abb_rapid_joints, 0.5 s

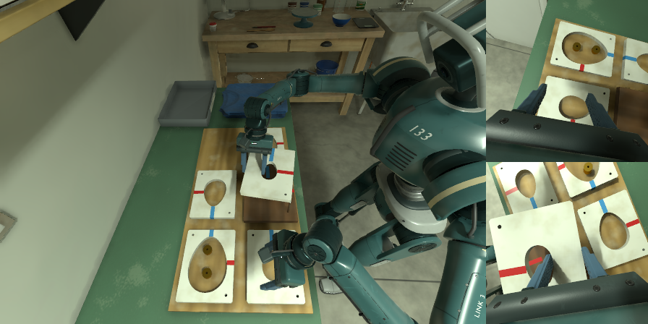R joints 79 22 -71 85 -94 85 -20, 513 -10 151, 5 34 -94, 99 -16 -1, 54. L joints 38 55 -27 120 -128 94 39, 487 298 135, 49 0 -87, 0 -100 0, 75. Torso joints 430. Base. Camera 516 463 749, 4 -64 -76, -100 -2 -4
T_ROB_R: MoveAbsJ [79.4,21.6,-70.8,85.0,-94.2,85.1,-19.8], vmax, fine, tool0;
T_ROB_R: g_MoveTo 54.2;
T_ROB_L: MoveAbsJ [38.0,54.7,-27.4,119.5,-128.2,94.1,39.1], vmax, fine, tool0;
T_ROB_L: g_MoveTo 75.0;
Set_torso [429.9];
Set_base [0.0,0.0,0.0];

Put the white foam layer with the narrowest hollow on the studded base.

T_ROB_R: MoveAbsJ [78.7,18.6,-71.4,81.3,-92.3,85.6,-30.9], vmax, fine, tool0;
T_ROB_R: g_MoveTo 44.0;
Set_base [-0.1,0.1,0.0];
